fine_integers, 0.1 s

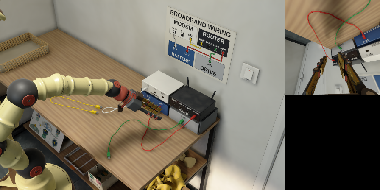R 654 25 167, 72 -23 -65, 34 94 5, 41. Camera 24 -1048 1277, 36 69 -62, 89 -45 0
65382,2536,16710,4228,22463,-1321,4135

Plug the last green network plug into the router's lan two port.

60831,2846,16678,7237,21115,-1921,4652
